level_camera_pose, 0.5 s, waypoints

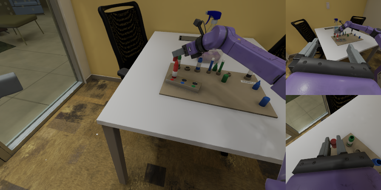R 168 277 649, -56 54 63, 75 0 67, 22. L -227 102 189, 62 8 78, 76 20 -62, 94. Base. Camera 1126, 0 65 76, 100 0 0
R542569412444554563575500567022 L443525297562508578576520438094 B500500500

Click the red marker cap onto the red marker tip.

R540555398454555570583500555000
